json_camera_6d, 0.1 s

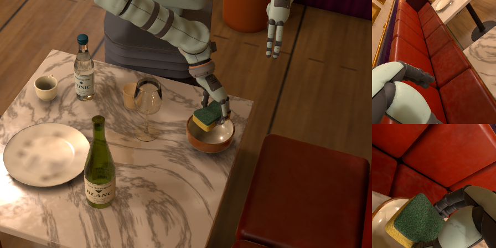R 68 -27 1579, -14 71 69, 68 57 -46, 41, tips 13 12 105, 18 66 106, 4 67 106. L 190 -189 1389, -8 70 71, 7 -71 71, 81, tips 13 10 103, 18 -89 104, 3 -90 105. Camera 1869, 8 -70 -71
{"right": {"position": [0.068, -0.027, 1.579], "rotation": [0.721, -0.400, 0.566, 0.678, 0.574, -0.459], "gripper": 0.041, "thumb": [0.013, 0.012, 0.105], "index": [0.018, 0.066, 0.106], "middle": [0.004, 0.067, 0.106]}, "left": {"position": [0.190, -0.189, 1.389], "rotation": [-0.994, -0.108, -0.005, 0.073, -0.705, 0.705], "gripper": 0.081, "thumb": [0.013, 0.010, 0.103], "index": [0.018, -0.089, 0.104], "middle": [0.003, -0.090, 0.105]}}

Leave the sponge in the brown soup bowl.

{"right": {"position": [0.068, -0.026, 1.581], "rotation": [0.720, -0.402, 0.566, 0.680, 0.573, -0.458], "gripper": 0.026, "thumb": [0.012, 0.017, 0.104], "index": [0.018, 0.063, 0.105], "middle": [0.004, 0.064, 0.105]}, "left": {"position": [0.190, -0.188, 1.389], "rotation": [-0.994, -0.108, -0.005, 0.073, -0.705, 0.705], "gripper": 0.081, "thumb": [0.013, 0.010, 0.103], "index": [0.018, -0.089, 0.104], "middle": [0.003, -0.090, 0.105]}}
